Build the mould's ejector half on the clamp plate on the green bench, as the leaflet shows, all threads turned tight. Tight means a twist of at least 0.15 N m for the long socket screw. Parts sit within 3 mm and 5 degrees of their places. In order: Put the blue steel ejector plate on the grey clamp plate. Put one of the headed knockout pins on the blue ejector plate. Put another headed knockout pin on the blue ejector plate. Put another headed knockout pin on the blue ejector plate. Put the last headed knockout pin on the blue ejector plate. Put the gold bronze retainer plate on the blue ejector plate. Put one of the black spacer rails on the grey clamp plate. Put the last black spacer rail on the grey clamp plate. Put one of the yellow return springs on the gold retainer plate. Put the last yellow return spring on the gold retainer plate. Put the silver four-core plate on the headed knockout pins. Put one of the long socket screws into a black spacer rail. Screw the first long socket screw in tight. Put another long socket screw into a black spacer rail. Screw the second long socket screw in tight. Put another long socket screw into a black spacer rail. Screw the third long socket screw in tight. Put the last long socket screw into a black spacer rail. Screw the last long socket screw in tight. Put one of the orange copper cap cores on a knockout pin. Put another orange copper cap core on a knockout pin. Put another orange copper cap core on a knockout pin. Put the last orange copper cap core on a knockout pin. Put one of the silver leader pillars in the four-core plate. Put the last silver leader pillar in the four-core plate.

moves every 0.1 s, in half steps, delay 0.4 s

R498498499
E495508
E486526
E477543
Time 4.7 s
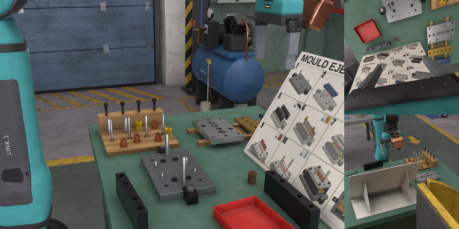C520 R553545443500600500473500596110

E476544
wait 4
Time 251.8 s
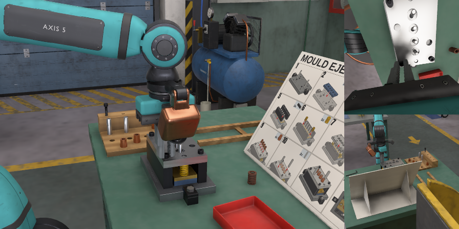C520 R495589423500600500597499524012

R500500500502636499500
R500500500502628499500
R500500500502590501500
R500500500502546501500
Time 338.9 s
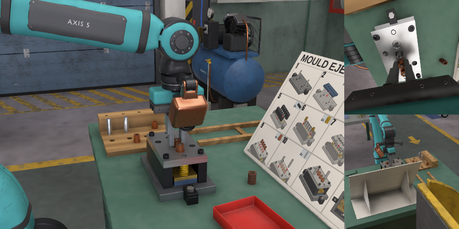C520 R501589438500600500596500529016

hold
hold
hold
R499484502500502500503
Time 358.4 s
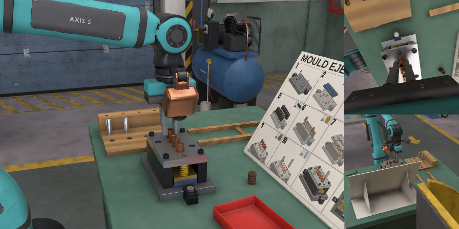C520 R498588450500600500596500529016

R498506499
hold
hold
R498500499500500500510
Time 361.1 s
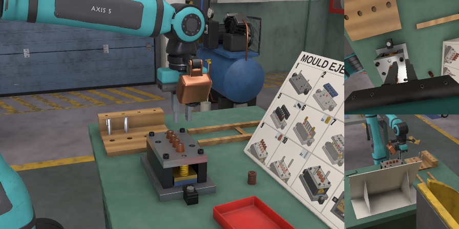C520 R505583459500600500595500530021

R498512499
R498524499
R498528499
R498526499
R498518499
hold
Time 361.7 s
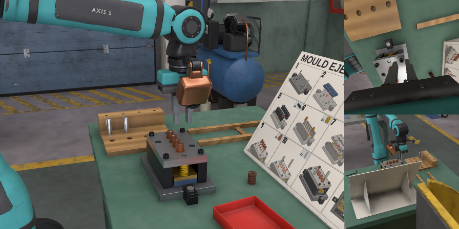C520 R505585459500600500596500530021

hold
hold
R498498499500502500479
hold
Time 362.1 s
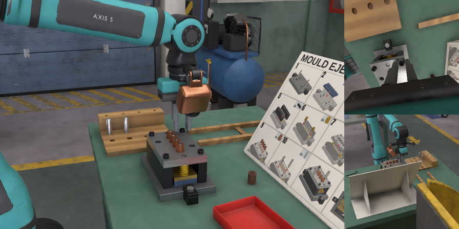C520 R505590459500600500596500530021

hold
hold
hold
hold
R498498499500528500500
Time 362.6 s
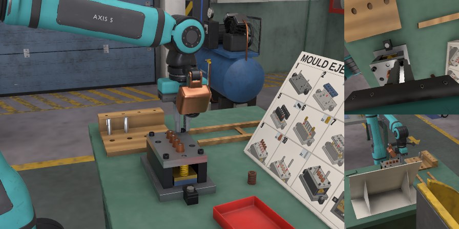C520 R505590459500600500596500529012

R498498499500556500500
R498498499500578500500
R498498500500584500500
R498498498500586500500
R498498498500588500500
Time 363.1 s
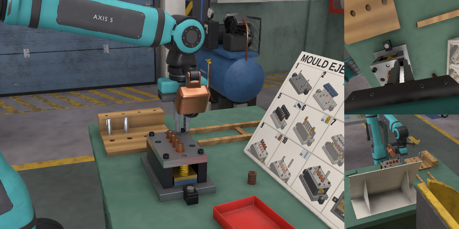C520 R505590459500600500597500525011

R498498499500586500500
R498498501500582500500
R498498501500556500500
R499498498500528500500
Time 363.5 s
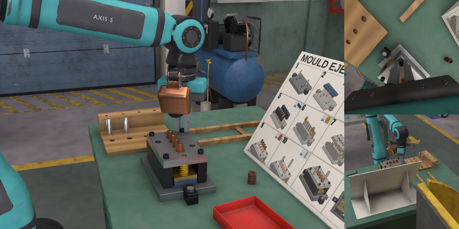C520 R505590459500600500596500471012

R499498498
hold
R499498499500500500500
hold
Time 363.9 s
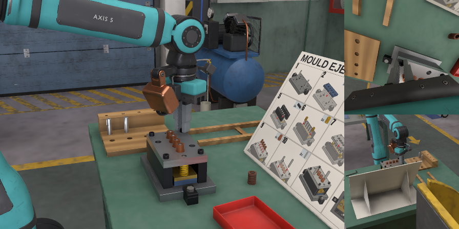C520 R505590459500600500574500433012

R499498499500504500500
R499498499500510500500
R499498499500512500500
R499498499500512500500
R499498499500510500500
R499498499500510500500
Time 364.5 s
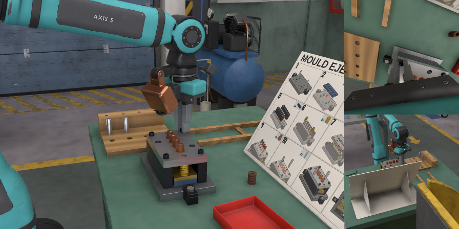C520 R505590459500600500573500432011

R499498499500508500500
R499498499500506500500
hold
hold
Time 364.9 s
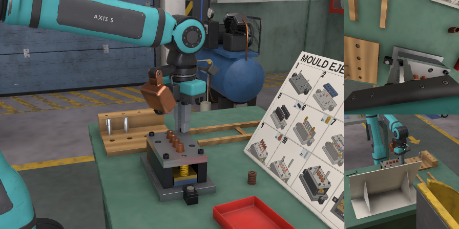C520 R505590459500600500568500426011

hold
R498498499500500497510
hold
hold
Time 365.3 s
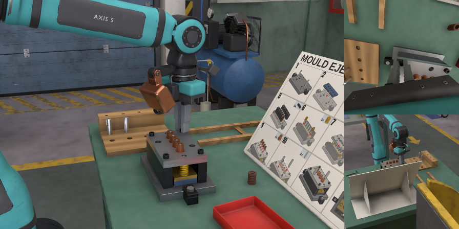C520 R505590459499600500564500423011

R497498500500500500500
R497498500500478500500
R497498500500438500500
R499498499500400500500
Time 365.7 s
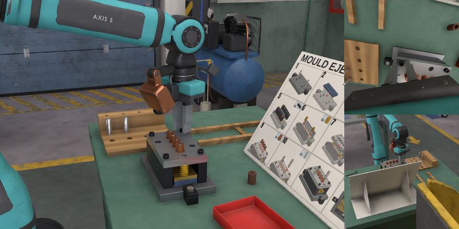C520 R505590459500600500564500423021

R499498499500382500500
R500498500500378500500
R498498501500378500500
R498498500500378500500
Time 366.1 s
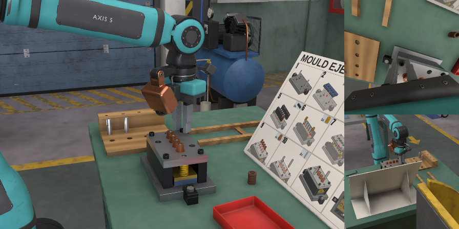C520 R505590459500600500579500439021

R498498500500376500500
R498498500500376500500
R498498499500376500500
R497498498501400498500
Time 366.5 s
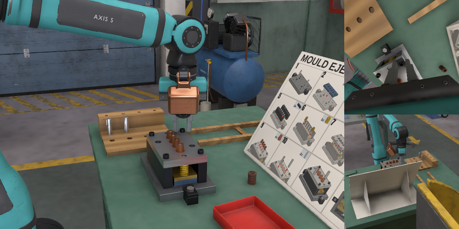C520 R505590459500600500600500508021

R497498497501440499500
hold
hold
hold
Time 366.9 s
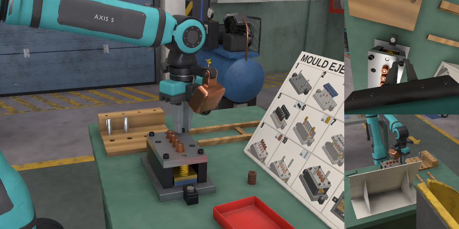C520 R505590459500600500573501568021

R498498501
hold
hold
R498498501
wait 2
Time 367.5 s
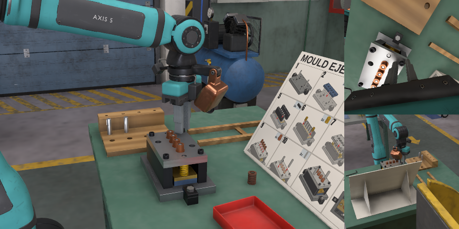C520 R505590459500600500553500585021

hold
R497498499500500500479
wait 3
R498498501500508500500
R498498501500520500500
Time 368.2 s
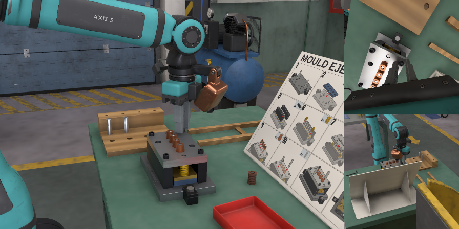C520 R505590459500600500553500585012

R497498499500500500500
hold
hold
hold
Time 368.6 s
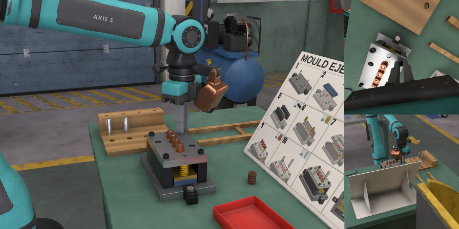C520 R505590459500600500554500584011

hold
R498498501500506500500
R498498501500536500500
R498498501500570500500
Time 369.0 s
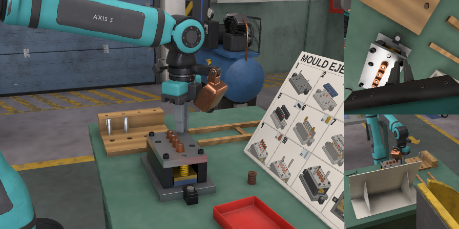C520 R505590459500600500553500585011

R499498498500594500500
R499498499500602500500
R498498499500604500500
R498498499500604500500
R498498499500602500500
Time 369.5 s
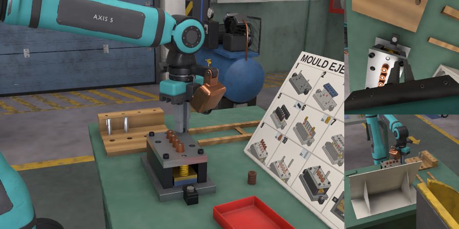C520 R505590459500600500573500569012

R498498500500596500500
R498498500500566500500
R498498500500536500500
hold
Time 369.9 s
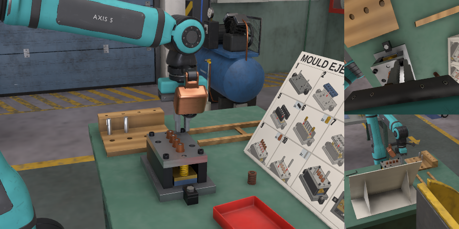C520 R505590459500600500599500512011

hold
hold
R498498499500500500510
hold
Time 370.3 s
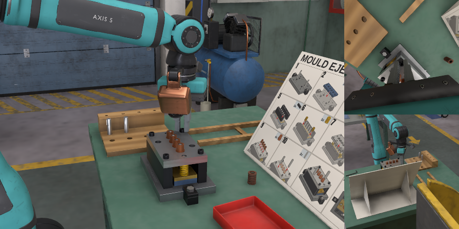C520 R505590459500600500597500477011

hold
hold
hold
hold
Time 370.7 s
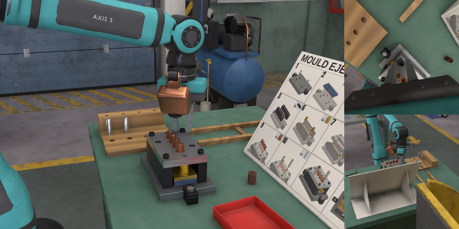C520 R505590459500600500597500476022

hold
hold
R498498499
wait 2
R498486499500500500504
R495472503
R478460520500494500500
R459458541500486500500
R436472565500478500500
R421488580500472500500
R413504591500468500500
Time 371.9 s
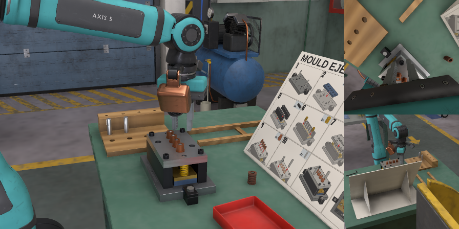C520 R505588459500600500597500476025

R410510593500466502500
R410514594500466502500
R409514593502466502500
R410514592502468500500
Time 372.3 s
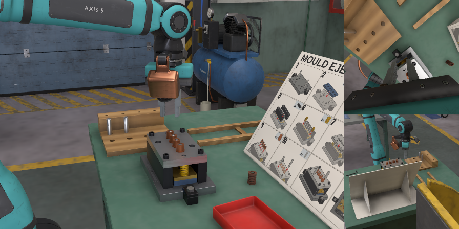C520 R496583469500600500599499486025

R414516586502468502500
R427520576502470502500
R441524561502474502500
R461524539502482500500
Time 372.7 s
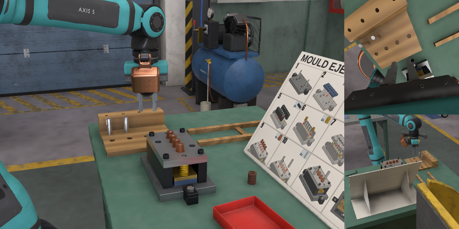C520 R480585485501600499600499507025

R476522521
R490514507502496501500
hold
hold
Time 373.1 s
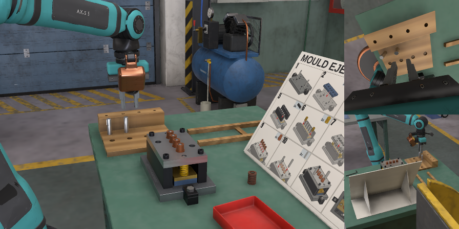C520 R467588499501600499597499525025

hold
R498508499
R498520499499500502500
R498534499
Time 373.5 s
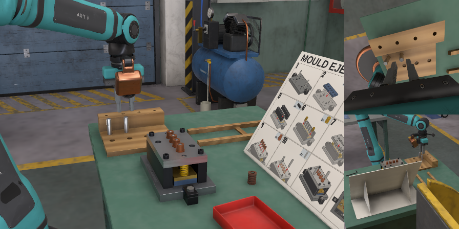C520 R464591502501600500596499529025

R498542499
R498536499
R498526499
hold
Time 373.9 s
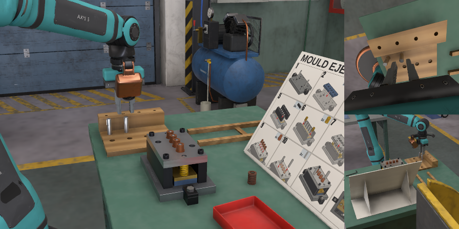C520 R464594502500600500596500529025

hold
hold
R498498499500500500474
hold
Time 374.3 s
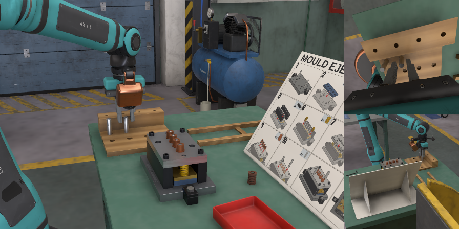C520 R464600502499600500596501529025

hold
hold
hold
hold
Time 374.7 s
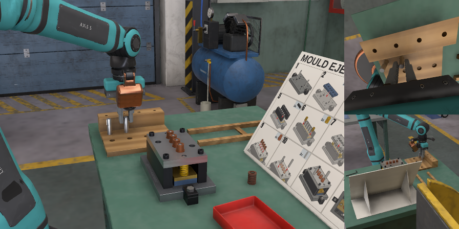C520 R464600502499600500596501529013

R498486499
R499470498
R502448494
R506434487
R523430465
R541434439
R559446416
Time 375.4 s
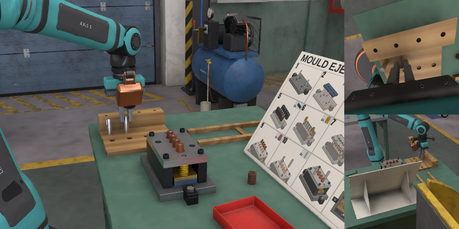C520 R464599502499600500596501529013

R567454405
R570460400499500498500
R570462400
R569462398
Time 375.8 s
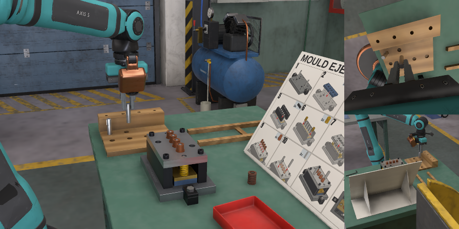C520 R468587497499600500596501529013

R571462398
R571462398
R570464400
R571466398
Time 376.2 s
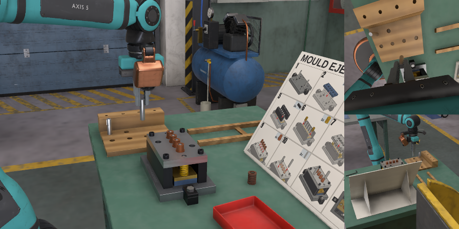C520 R480580480499600501596501529013

R571470398
R570484400
R567498405
R553520424
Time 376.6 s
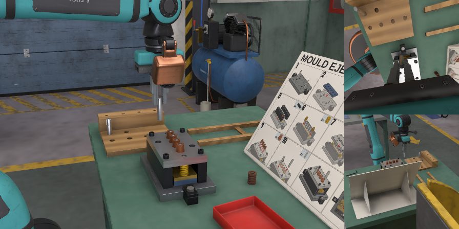C520 R493573463499600501596500529013

R538536445
R520540470
R507532485
R501518496
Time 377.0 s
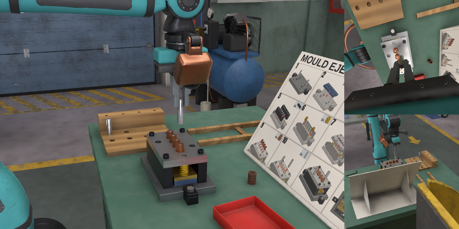C520 R505570445500600501596500529013

hold
hold
hold
hold
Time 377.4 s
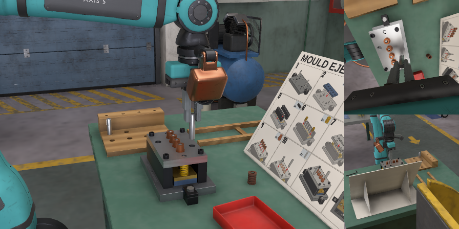C520 R510575438500600500596500529013

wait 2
R498500499
R496502499
R496506499498500499500
R496510499
R498512499
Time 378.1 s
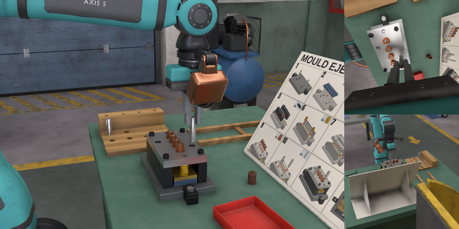C520 R510577438500600500596500529013

R498512499
R498510499
R498512499
R498512499
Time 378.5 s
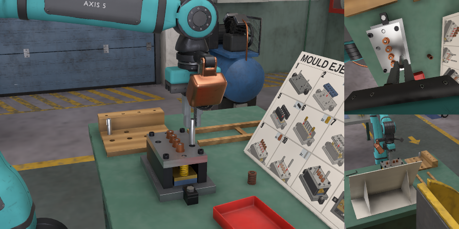C520 R510579438500600499596500529013

R498512499
R498508499
hold
hold
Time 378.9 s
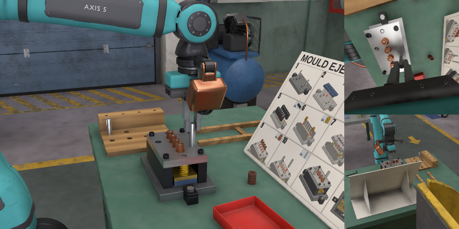C520 R510581438500600499596500529013

R498500499500500500511
R498498499
hold
hold
hold
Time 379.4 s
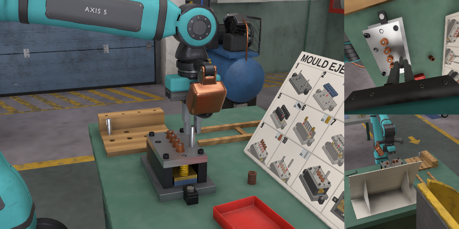C520 R510583438500600499596500529013

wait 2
R498486499500500500503
R496470501
R489444509
R477428522
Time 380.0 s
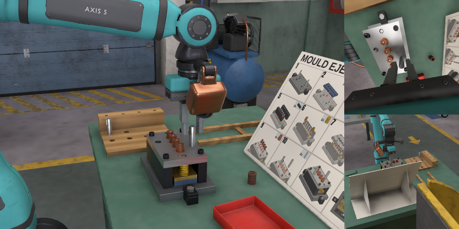C520 R510583438500600499596500529024

R455430545
R434446566
R419472580
R415496587502500501500
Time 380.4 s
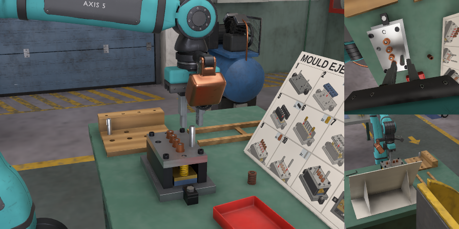C520 R509577439500600499596500529027

R412514590
R412524590
R413530588
R413536587
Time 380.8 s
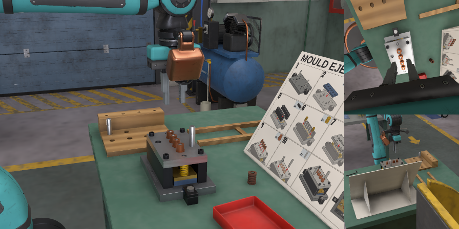C520 R498568450501600498596500529027

R415540587
R415542589
R415542589
R415542589
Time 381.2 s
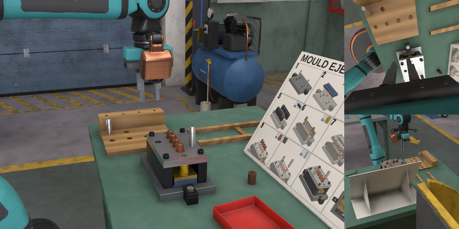C520 R483573466501600499596500529027

R418540586
R421540581
R434540568
R446540553
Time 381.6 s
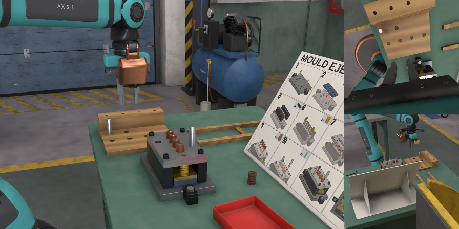C520 R468580481501600499596499529027

R465536533
R480528519
R491516508
hold
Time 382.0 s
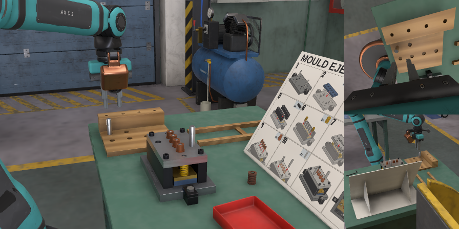C520 R456587495501600499596500529027

R498500499502500501500
hold
hold
R498510499
